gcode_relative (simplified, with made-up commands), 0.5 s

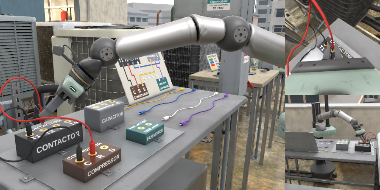R 896 200 110, 70 15 -70, 22 -98 0, 12. Base. Camera 641 851 328, 0 -97 -25, -100 0 1

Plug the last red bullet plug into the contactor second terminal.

G91 G1 X0.7 Y0.1 Z-0.3 A0.0 B0.0 C0.0 S0.2
